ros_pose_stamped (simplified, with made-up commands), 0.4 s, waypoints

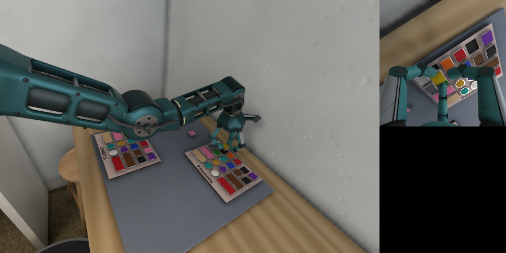R 701 0 46, 0 -19 -98, -85 -52 10, 27, tips 0 -23 137, 16 10 135, -21 12 137. Base. Camera 283 -324 476, 47 66 -58, 86 -50 12
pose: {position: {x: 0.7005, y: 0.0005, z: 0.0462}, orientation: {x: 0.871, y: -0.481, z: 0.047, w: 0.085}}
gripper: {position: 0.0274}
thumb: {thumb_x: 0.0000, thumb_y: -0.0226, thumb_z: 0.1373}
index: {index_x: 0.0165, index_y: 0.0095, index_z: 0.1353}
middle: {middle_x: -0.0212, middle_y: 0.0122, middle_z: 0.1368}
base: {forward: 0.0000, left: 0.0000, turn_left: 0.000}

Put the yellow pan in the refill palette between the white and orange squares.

pose: {position: {x: 0.7041, y: 0.0033, z: 0.0322}, orientation: {x: 0.875, y: -0.475, z: 0.049, w: 0.082}}
gripper: {position: 0.0128}
thumb: {thumb_x: 0.0000, thumb_y: -0.0190, thumb_z: 0.1350}
index: {index_x: 0.0161, index_y: 0.0095, index_z: 0.1348}
middle: {middle_x: -0.0168, middle_y: 0.0100, middle_z: 0.1346}
